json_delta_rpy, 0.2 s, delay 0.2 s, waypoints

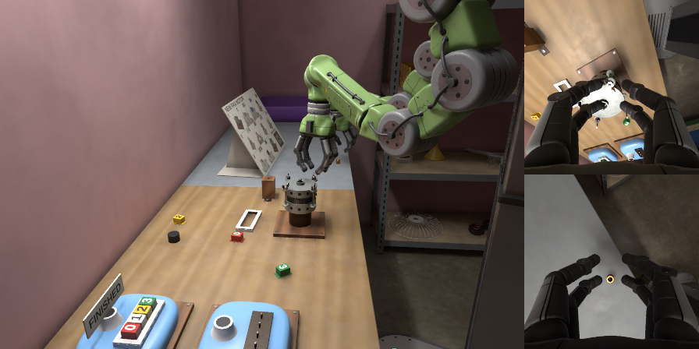R 477 -452 68, -5 -34 -94, -99 13 0, 30, tips 18 -23 146, 18 23 146, -18 23 146, -18 -23 146. L 379 56 169, 1 10 -99, -99 13 0, 26, tips 18 21 147, 18 -21 146, -18 -21 147, -18 21 146. Base. Camera -29 1008 563, 48 -79 -37, -86 -51 -4

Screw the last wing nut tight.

{"right": {"position": {"x": 0.0, "y": 0.4, "z": -0.5}, "rotation": {"roll": 0.3, "pitch": -0.2, "yaw": 0.1}, "thumb": {"thumb_x": 0.0, "thumb_y": -0.1, "thumb_z": 0.0}, "index": {"index_x": 0.0, "index_y": 0.1, "index_z": -0.1}, "middle": {"middle_x": 0.0, "middle_y": 0.7, "middle_z": -0.2}, "ring": {"ring_x": 0.0, "ring_y": 0.3, "ring_z": -0.3}}, "left": {"position": {"x": 0.7, "y": 2.7, "z": -4.0}, "rotation": {"roll": 0.2, "pitch": 0.2, "yaw": 28.6}, "thumb": {"thumb_x": 0.2, "thumb_y": 0.3, "thumb_z": -0.3}, "index": {"index_x": 0.0, "index_y": 0.1, "index_z": 0.0}, "middle": {"middle_x": 0.0, "middle_y": -0.6, "middle_z": 0.0}, "ring": {"ring_x": 0.0, "ring_y": 0.0, "ring_z": 0.6}}, "base": {"forward": 0.1, "left": -0.1, "turn_left": 0.0}}
